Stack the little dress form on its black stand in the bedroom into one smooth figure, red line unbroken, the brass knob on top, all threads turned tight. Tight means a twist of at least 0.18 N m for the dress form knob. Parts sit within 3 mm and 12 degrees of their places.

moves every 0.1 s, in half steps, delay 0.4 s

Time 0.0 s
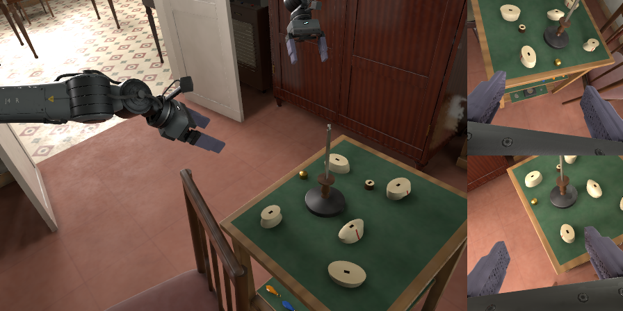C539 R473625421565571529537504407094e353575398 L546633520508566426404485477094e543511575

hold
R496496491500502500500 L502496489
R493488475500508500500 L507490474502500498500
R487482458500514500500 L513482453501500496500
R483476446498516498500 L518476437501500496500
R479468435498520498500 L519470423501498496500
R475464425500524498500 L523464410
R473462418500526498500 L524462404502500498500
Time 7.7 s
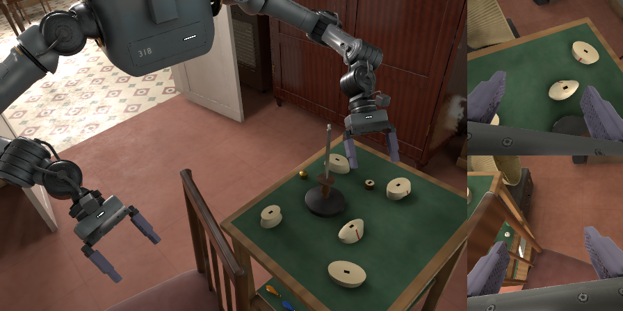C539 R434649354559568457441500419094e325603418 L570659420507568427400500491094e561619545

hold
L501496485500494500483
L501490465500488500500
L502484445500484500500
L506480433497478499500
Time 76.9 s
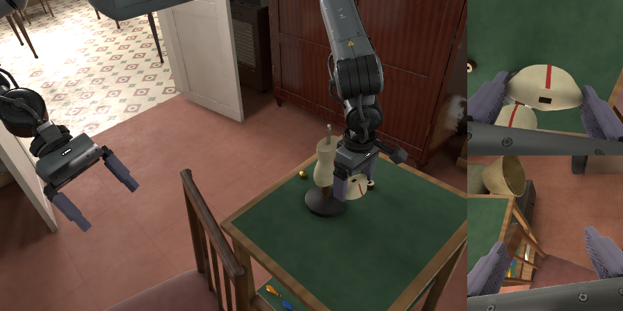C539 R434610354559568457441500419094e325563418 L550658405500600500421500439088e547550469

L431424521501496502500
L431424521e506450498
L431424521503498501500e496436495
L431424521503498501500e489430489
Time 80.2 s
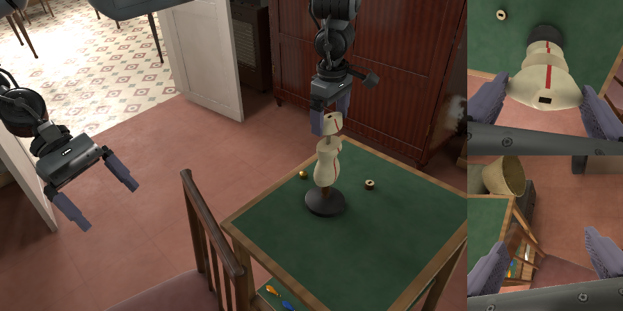C539 R434610354559568457441500419094e325563418 L543636433500600500426500433088e568530492

L500516500
L500532500
L500538500
L500536500
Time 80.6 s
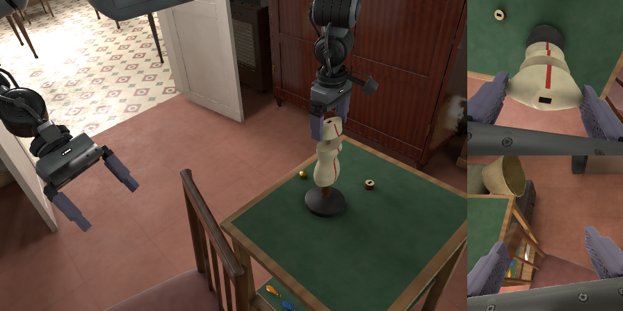C539 R434610354559568457441500419094e325563418 L543638433500600500426500433088e568531492

L500524500
L500512500e497502493
hold
L500500500
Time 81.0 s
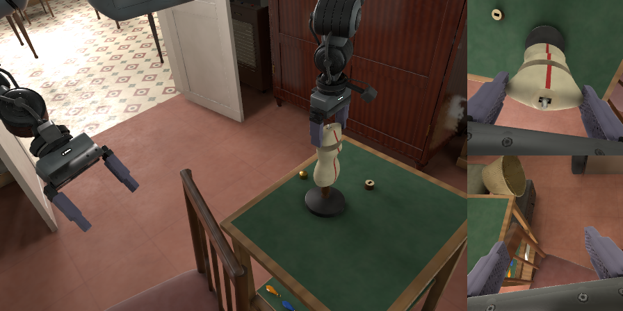C539 R434610354559568457441500419094e325563418 L543645433500600500426500433088e567536490

hold
hold
L500500500500502500510
hold
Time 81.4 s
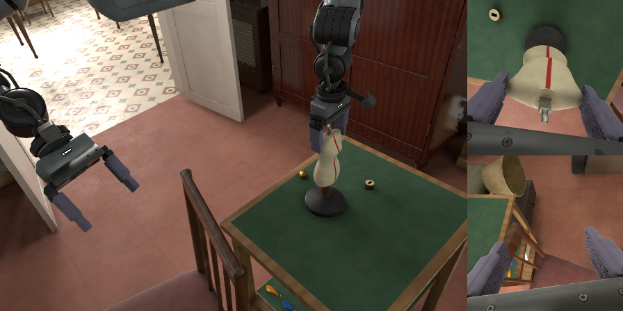C539 R434610354559568457441500419094e325564417 L543647433500600500426500433088e566536489

L500500500500500500500
hold
hold
hold
L490494513
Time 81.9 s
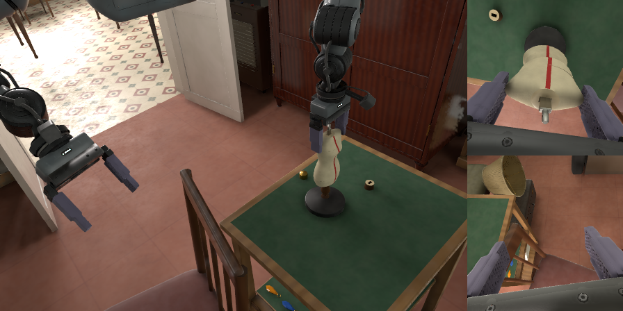C539 R434610354559568457441500419094e325564417 L543647433500600500425500434094e566536489

L476488527
L467484541497502497500
L463484553493506492460
L473498568487512488460
L488514580479516485460
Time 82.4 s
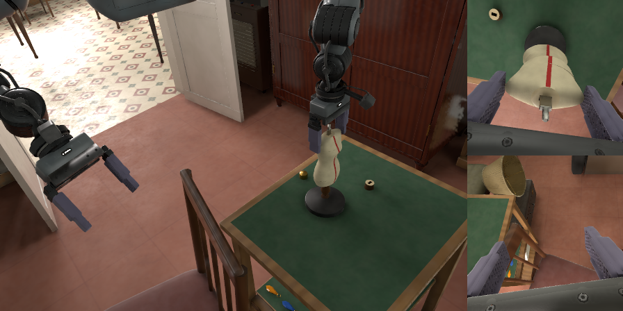C539 R434610354559568457441500419094e325564417 L542646435500600500425500433094e567535491

L512534575477518485500
L538552558477518485460e525544608
L557562536475518486469e516556623
L569566518475518486500e506550616
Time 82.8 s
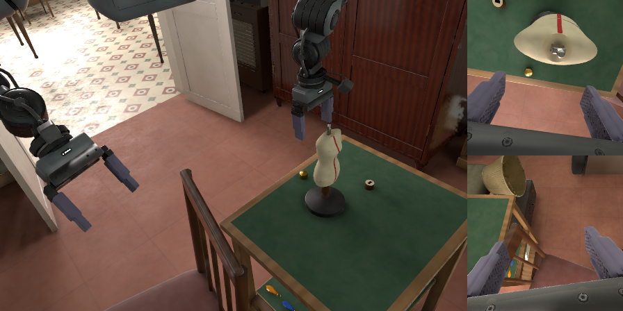C539 R434609354559568457441500419094e325564417 L535645448507599491421500439094e572536503

L578568502475518484500e498542589
L579564488473518487500e492538563
L578562480472518487500e490540540
L580562475470520488500
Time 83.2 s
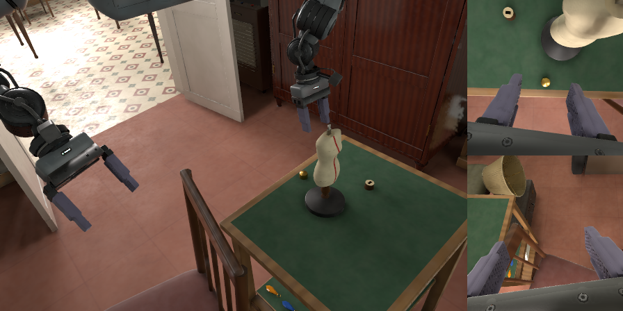C539 R434610354559568457441500419094e325563418 L546658459516594470412499452048e576546526

L575562471470520490500
L569562469470520490500e482560486
L559558469474518493500
L544550474479514495500
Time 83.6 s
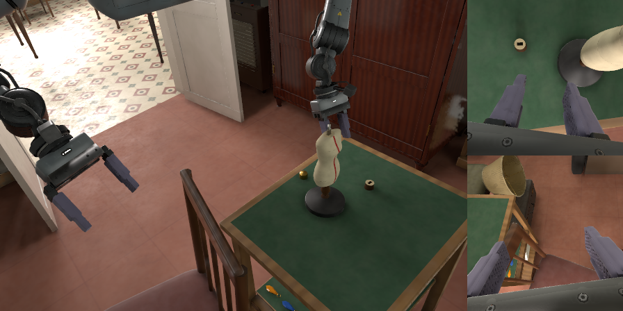C539 R434610354559568457441500419094e325563418 L563673456519584450407500464048e574555535

L528536474483510496500
R500500500 L512526480489506498500
L505514490493504498500
hold
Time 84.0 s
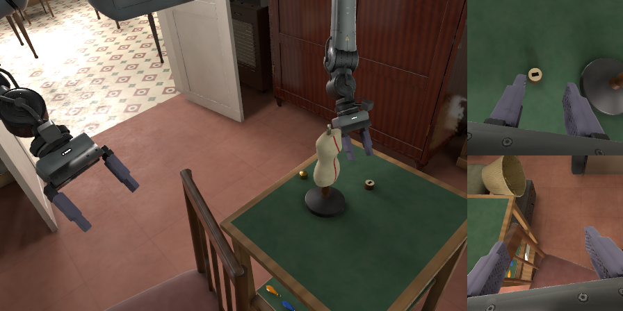C539 R434610354559568457441500419094e325563418 L576684451517574434403500475048e570567530

hold
hold
L501516491
L502532484
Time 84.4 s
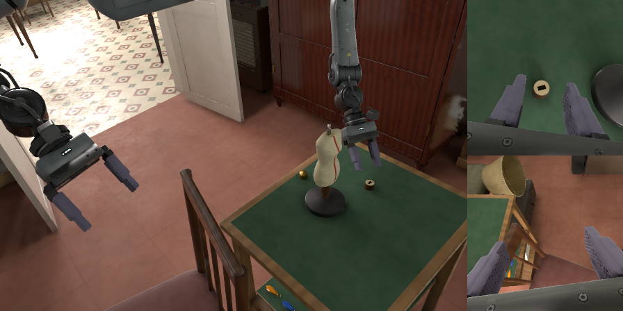C539 R434610354559568457441500419094e325563418 L578689448515568428402500480048e567572528

L502542478
L505546479
L504538483
L503526490
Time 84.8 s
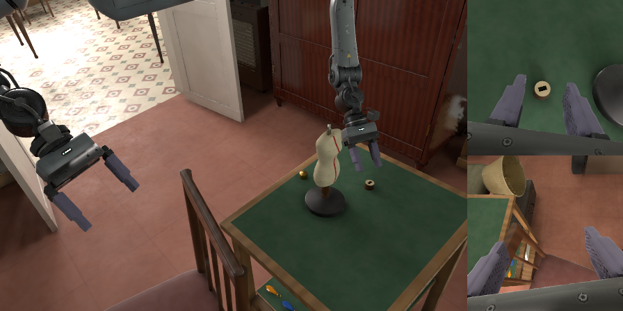C539 R434610354559568457441500419094e325563418 L579691447515568428402500480048e565576525

L500514496
hold
hold
L501500502500500500467
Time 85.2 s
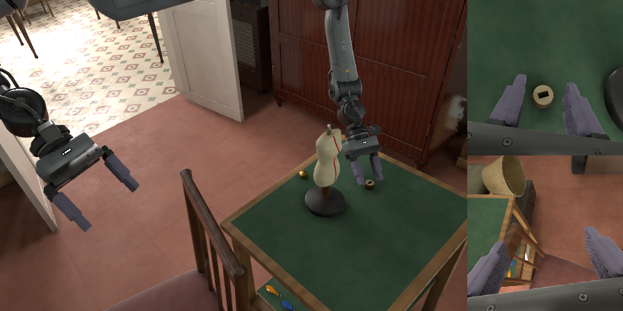C539 R434610354559568456441500419094e325563418 L579700443515568428402500480048e559584520

hold
hold
hold
hold
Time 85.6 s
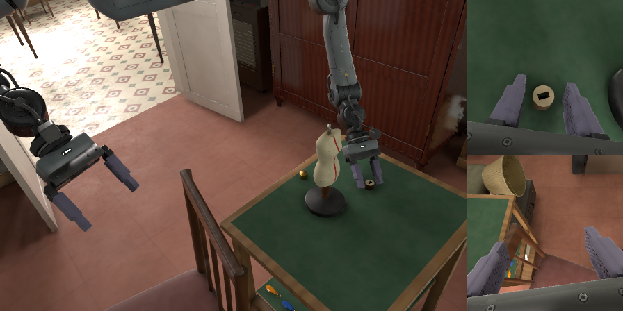C539 R434610354559568457441500419094e325563418 L579701442515568428402500480048e558584520

hold
hold
hold
L500482500
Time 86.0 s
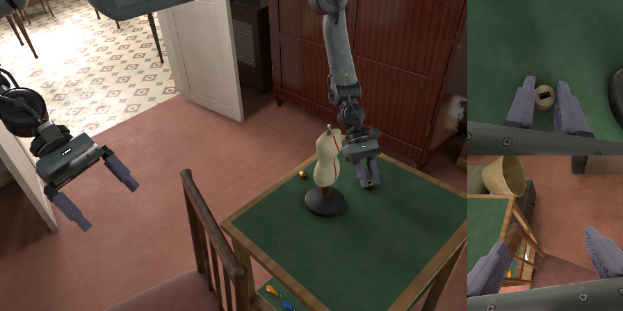C539 R434610354559568457441500419094e325563418 L579701442515568428402500480027e558584520

L500462500
L497444503500498500500
L488430507
L475420514500498500500
L465414520500498500500e535430546
L456414524501498502500
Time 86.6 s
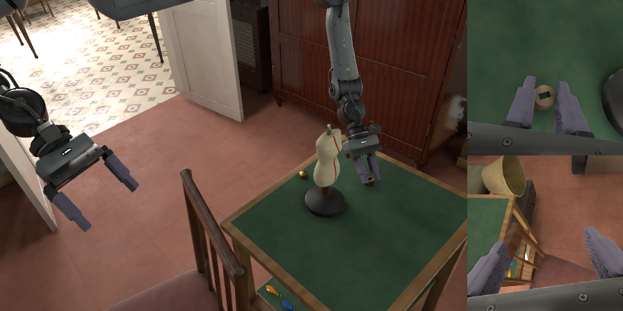C539 R434610354559568457441500419094e325563418 L579692443516568428402500479027e564577523

L450416526501496502500
L446420527
L446420526498498501500
L446418521498498501500
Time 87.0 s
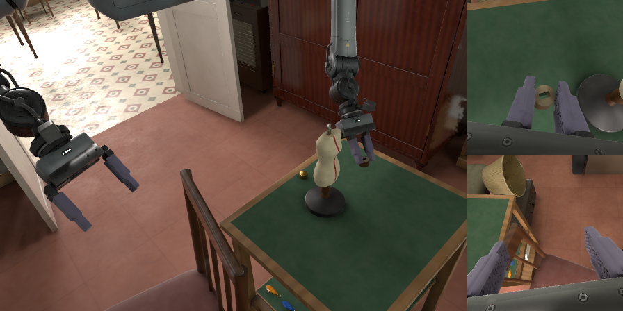C539 R434610354559568457441500419094e325563418 L572675447517568429403500477027e571562534

L446418517500496500500
L445418507500496500500
L444418494
L446422478500498500500
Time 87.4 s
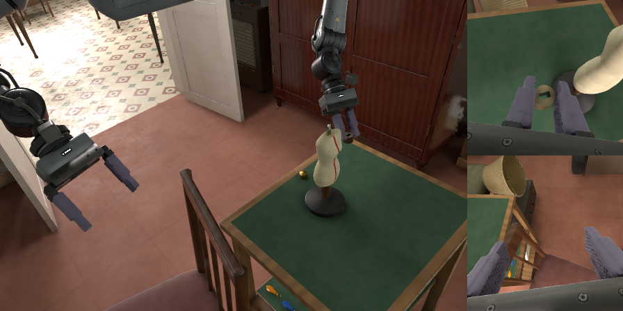C539 R434610354559568457441500419094e325563418 L560657453519568429403500474027e573552547

L453426462500496500500e506488483
L460438453e508494467
L471452453500498500500e508498460
L484470463
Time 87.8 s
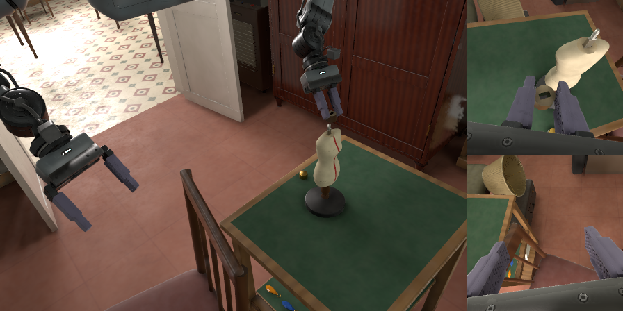C539 R434610354559568457441500419094e325563418 L548638452521568430404500472027e573547553

L493482471
L498494484
L500498496500498500500
hold
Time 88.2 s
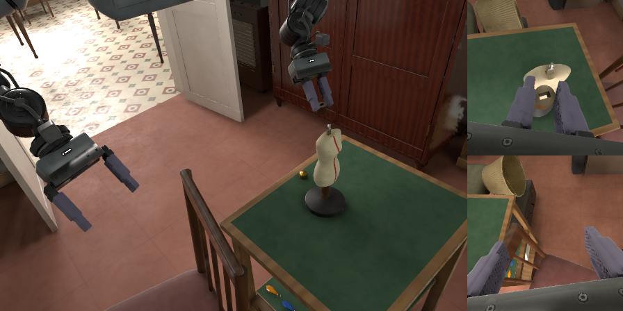C539 R434609354559568456441500419094e325563418 L541627442522568430405500470027e574546546

hold
L508502477
L515504456500502500500
L512504454
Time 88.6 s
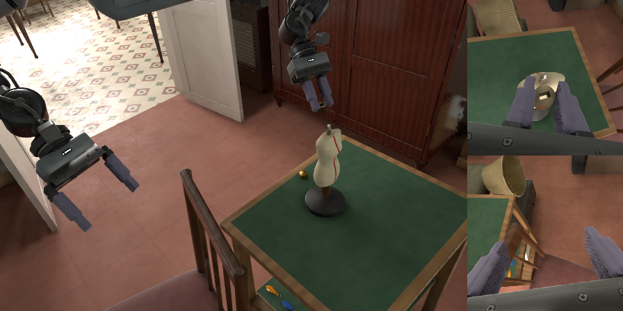C539 R434610354559568457441500419094e325563418 L541626440523568430405500469027e575546544

L508506467
L505508481
L503510492
L502514499
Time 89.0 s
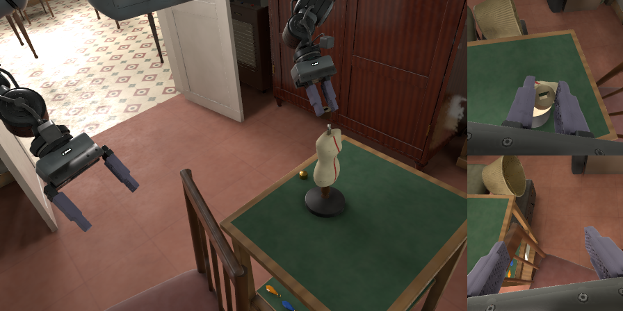C539 R434609354559568456441500419094e325563418 L543627433522568430405500470027e575547538

L500516500
L500518500
L500520500
L500522500
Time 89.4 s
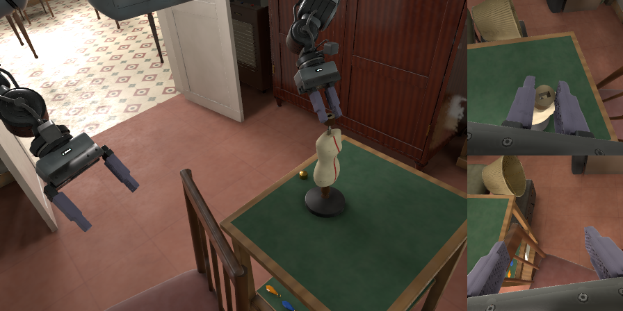C539 R434610354559568457441500419094e325563418 L544629431522568430405500470027e575548535

L500524500
L498514501
hold
L500500500
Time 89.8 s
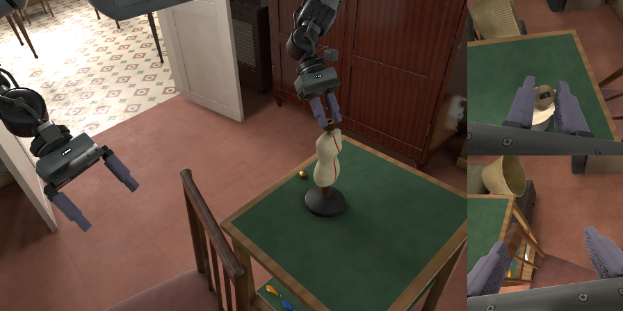C539 R434610354559568457441500419094e325563418 L544635430522568430405500470027e575550534

hold
L500502500
L500506500e502496493
L500512500
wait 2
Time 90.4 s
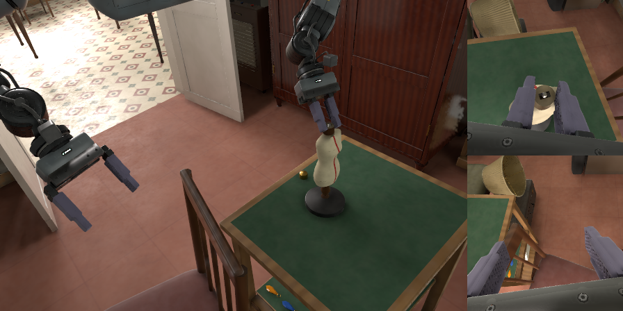C539 R434610354559568457441500419094e325563418 L544636431522568430405500470027e575551533

hold
L500502500500500500521
hold
hold
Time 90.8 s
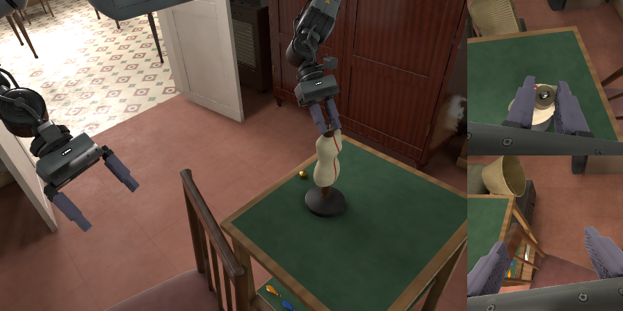C539 R434610354559568457441500419094e325563418 L544637430522568430405500470027e575551532

hold
hold
hold
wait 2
L496494517
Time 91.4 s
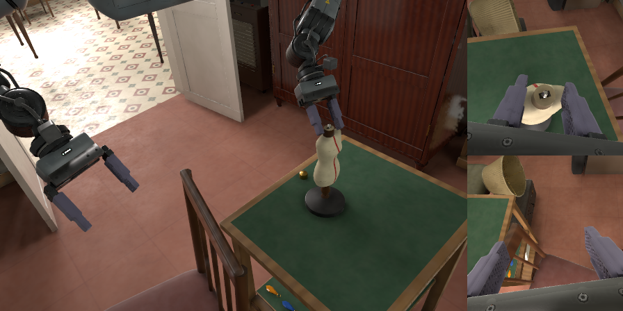C539 R434610354559568457441500419094e325563418 L544638431522568430405500470048e575551532

L490488534
L482486554505504502500
L478486564510510505503
L473496575517516504500
L465512582526520505500
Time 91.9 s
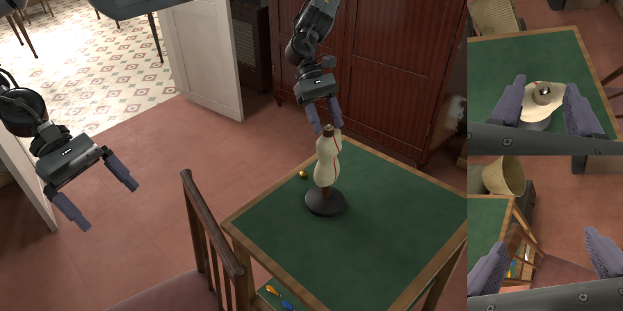C539 R434610354559568457441500419094e325563418 L543636434522568430405500470048e575550535

L462532579528522506500
L465550570527522504500
L471570557529524504500
L480582542530524501500e507516452
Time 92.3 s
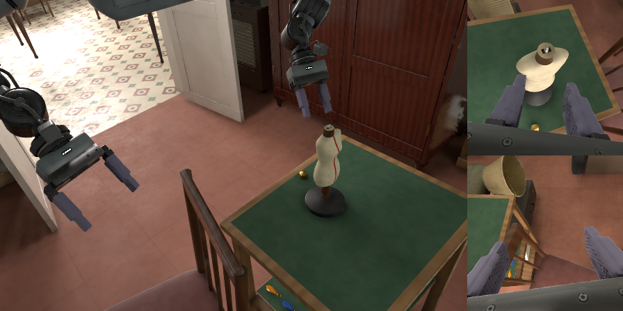C539 R434610354559568457441500419094e325563418 L536636453510579440401500483051e574545547

L488586524530522499500e506524427
L495588510530522499500e503528413
L500590500530522499500e497532405
L506588493529522497500
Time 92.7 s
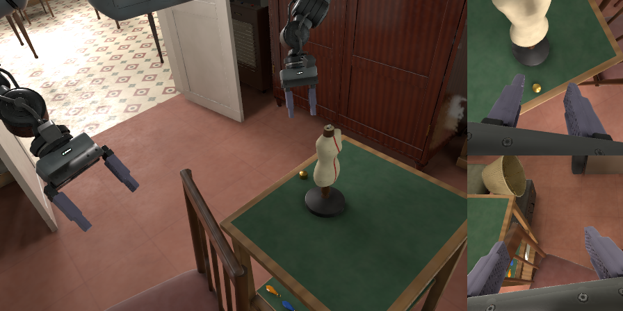C539 R434610354559568457441500419094e325563418 L530650464501589455400500499051e575547544

L507588491528524495500
L507586491528522494500
L507574491523520493500
L507562495519516495500
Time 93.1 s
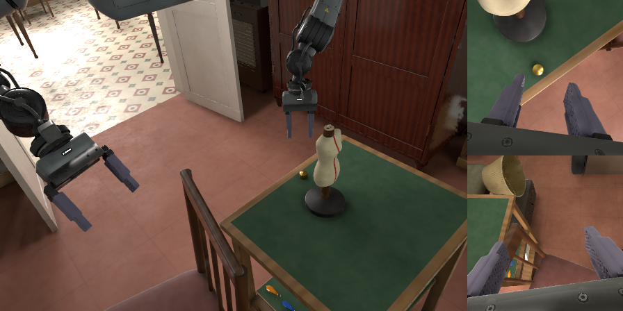C539 R434610354559568456441500419094e325563418 L530670464496597477401500516051e574554524

L506546498515512494500
L502530499509508496500
L500514500504504499500
hold
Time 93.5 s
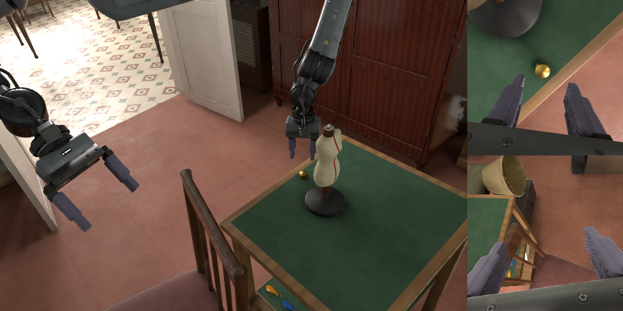C539 R434610354559568456441500419094e325563418 L532689462499600497405500532051e567563506

hold
hold
L500514500
L500532500
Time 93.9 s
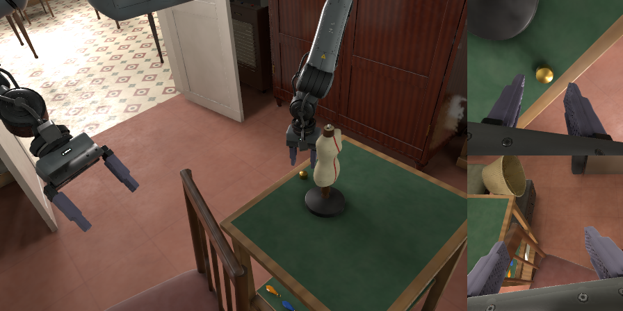C539 R434610354559568457441500419094e325563418 L532691462500600500406500535051e564566502

L498544501
L500546500
L500538500
L502526499
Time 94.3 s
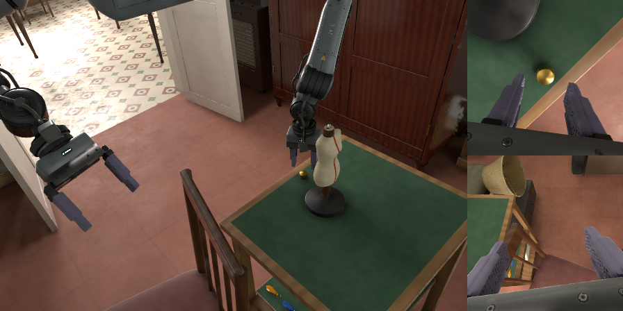C539 R434610354559568457441500419094e325563418 L532695462500600500406500535051e563568501

L500512500
L500502500
hold
L500500500502500499462
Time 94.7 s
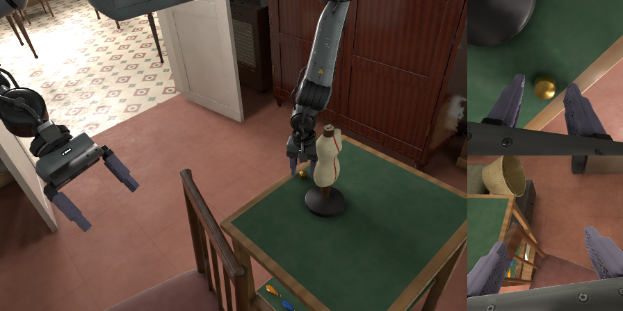C539 R434610354559568457441500419094e325563418 L532704462500600500406500535051e559574499

hold
hold
hold
hold
hold
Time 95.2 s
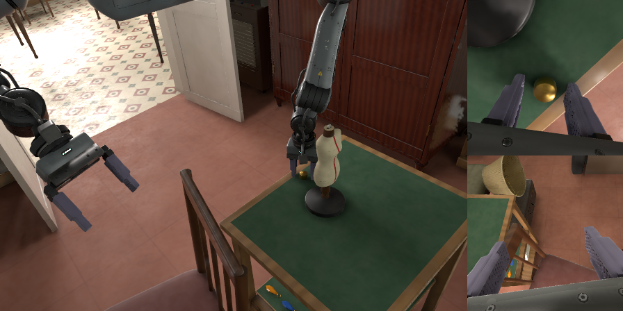C539 R434610354559568457441500419094e325563418 L532704462500600500406500535051e559574499

hold
hold
hold
hold
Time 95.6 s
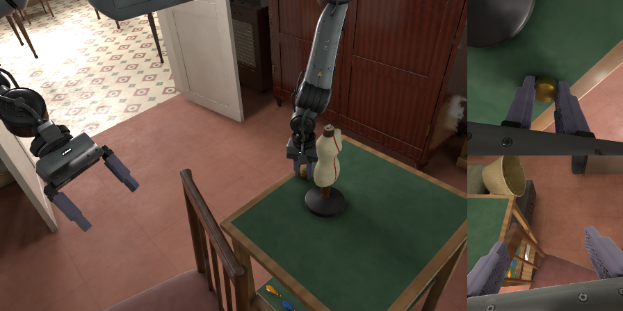C539 R434610354559568457441500419094e325563418 L532704462500600500406500535027e559574499

L500482500
L500460500e519470504
L501440497
L501424497500500500500
L499410498
L499400496
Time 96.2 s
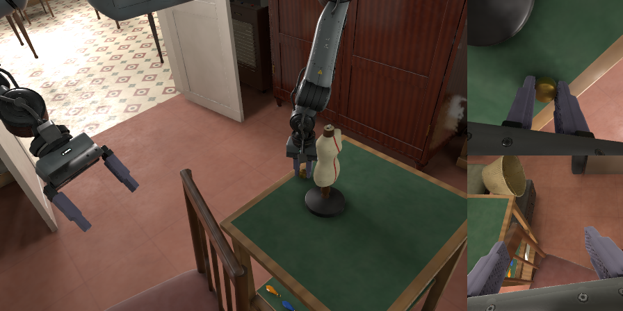C539 R434610354559568457441500419094e325563418 L532699462500600500406500535027e561571499

L499394496
L498394494
L499396492e519440510
L500396489
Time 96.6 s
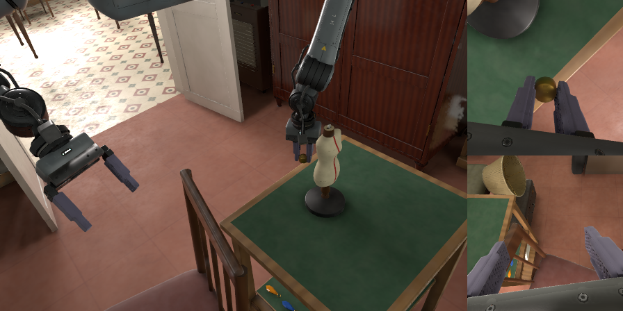C539 R434610354559568457441500419094e325563418 L532680462500600500406500535027e568559503

L504396481
L510400475
L515404462
L522410451
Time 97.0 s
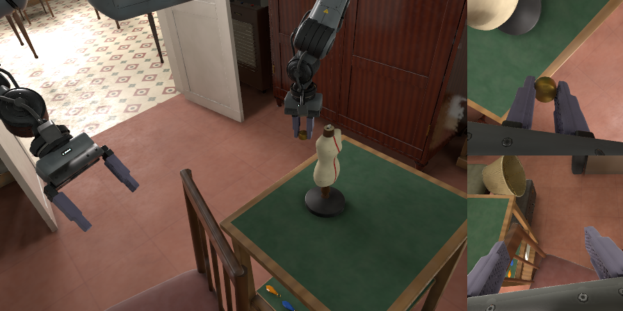C539 R434610354559568457441500419094e325563418 L532656460500600499406500535027e572546507

L528420440e495452476
L531432432e490458468
L531448430e484456459
L525464439e481460458
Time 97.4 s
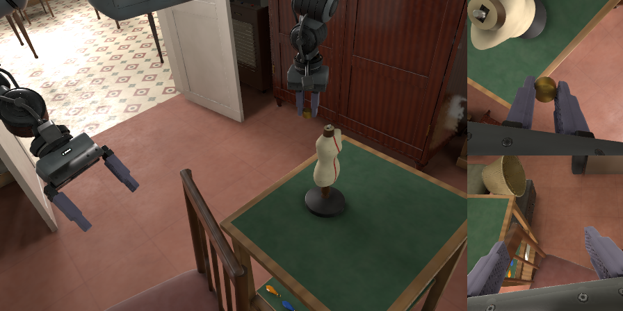C539 R434610354559568457441500419094e325563418 L536632450500600500406500535027e574535507

L520480452
L513492467498494501500
L506498483498466501500e493496488
L502500495499434498500e495488491
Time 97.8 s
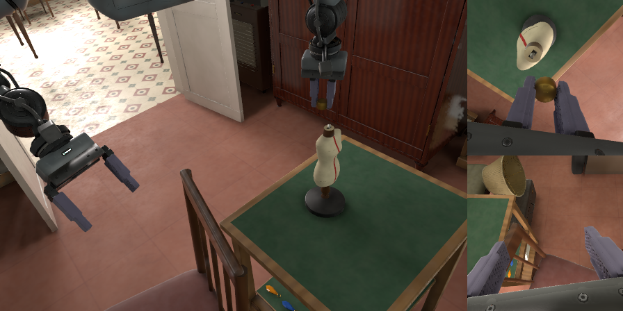C539 R434609354559568456441500419094e325563418 L542622437500600500406500535027e571526498

L502500499499410498500
L501500502500398500500e500506500
L501500502501394502500e500498500
L499498498500394500500
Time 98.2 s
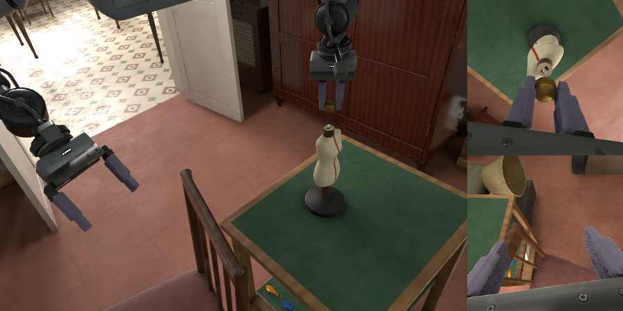C539 R434610354559568457441500419094e325563418 L543621433500600500400500500027e569524495

L500500500500394500500e501500502
L500500500500394500500e497490497
L500498500500404500500
L500498500500420500500
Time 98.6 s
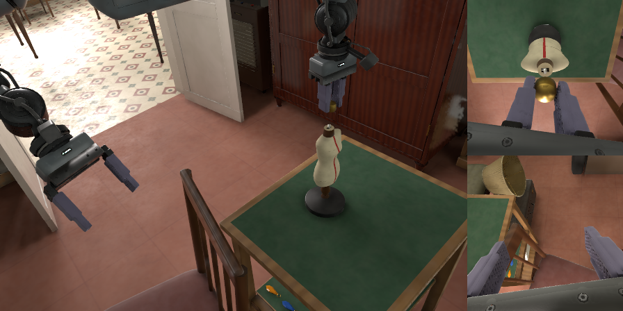C539 R434610354559568457441500419094e325563418 L543621433500600500431500427027e569525496

L501502502500454500500
L500500500500484500500
hold
hold
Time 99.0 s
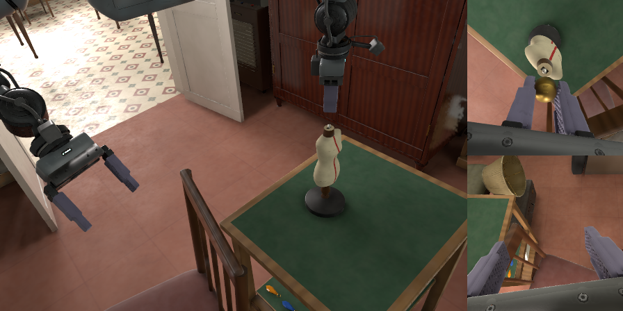C539 R434609354559568457441500419094e325563418 L543621433500600500486500401027e569525496

L500516500
L499532498
L499540498
L500538500e497514493
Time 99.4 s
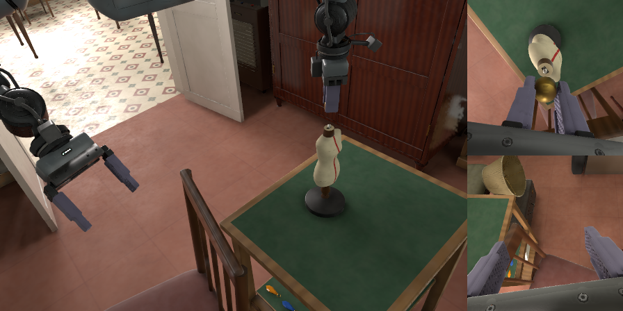C539 R434610354559568457441500419094e325563418 L543621433500600500493500400027e569526496

L500530500e497508493
L500518500
L500514500
L500514500
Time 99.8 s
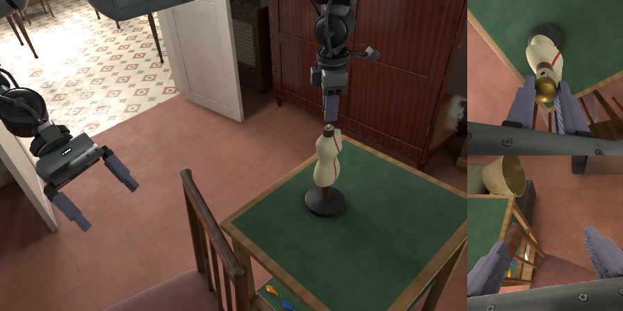C539 R434610354559568457441500419094e325563418 L543630433500600500493500400027e569529494

L500512500
L500510500
hold
hold
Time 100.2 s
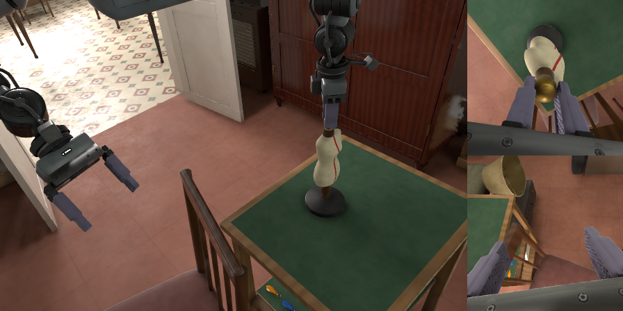C539 R434610354559568457441500419094e325563418 L543633433500600500493500400027e569531493

L499506498500532500500
L499506498500568500500
L500506500500588500500
L500506500500600500500e494478490
